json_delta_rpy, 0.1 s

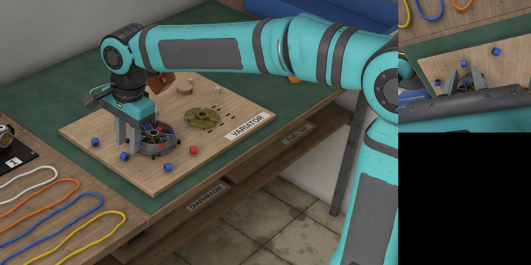R 597 32 51, 0 -1 -100, 100 -5 0, 31. Camera -175 846 893, 48 -66 -58, -78 -63 7

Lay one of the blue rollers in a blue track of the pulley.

{"arm": {"position": {"x": -0.3, "y": 0.1, "z": -2.2}, "rotation": {"roll": 0.0, "pitch": 0.0, "yaw": 0.3}}}
